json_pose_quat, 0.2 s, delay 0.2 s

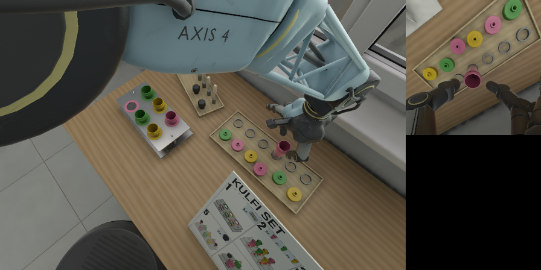R 758 -467 120, 1 0 -100, 86 50 1, 52, tips 0 -39 176, 30 124 157, 0 36 178, -30 125 157. Base. Camera 422 -352 689, 39 20 -90, 43 -90 -2
{"arm": {"position": [0.758, -0.467, 0.120], "rotation": [0.002, 0.499, 0.867, 0.002], "gripper": 0.052, "thumb": [0.000, -0.039, 0.176], "index": [0.030, 0.124, 0.157], "middle": [0.000, 0.036, 0.178], "ring": [-0.030, 0.125, 0.157]}, "base": [0.000, 0.000, 0.000]}

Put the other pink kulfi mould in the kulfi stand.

{"arm": {"position": [0.758, -0.467, 0.096], "rotation": [-0.002, 0.499, 0.867, 0.002], "gripper": 0.036, "thumb": [0.000, -0.031, 0.176], "index": [0.030, 0.124, 0.158], "middle": [0.000, 0.028, 0.178], "ring": [-0.030, 0.124, 0.158]}}
